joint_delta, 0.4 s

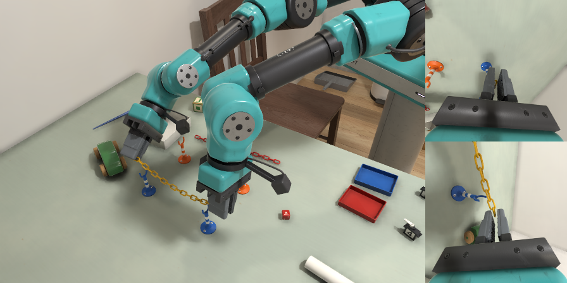R joints -10 82 25 10 23 50, 990 -39 880, 74 41 -53, 43 32 84, 10. L joints -7 73 37 -30 63 -50, 897 200 881, 22 9 -97, 90 37 24, 10. Camera 1077 560 1391, -33 -68 -65, -87 49 -7

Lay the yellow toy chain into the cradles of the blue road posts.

R505524496497453505490 L505514510494477510490
